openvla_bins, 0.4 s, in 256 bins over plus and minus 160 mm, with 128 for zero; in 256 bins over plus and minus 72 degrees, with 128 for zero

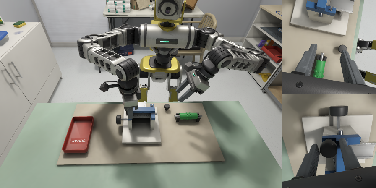R -48 71 656, -2 71 71, -22 -69 69, 38. L 166 1 678, -51 61 60, -2 -71 71, 44. Camera 1498, 2 -71 -71

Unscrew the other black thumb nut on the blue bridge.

128 128 128 128 128 128 0 128 128 128 128 128 128 102
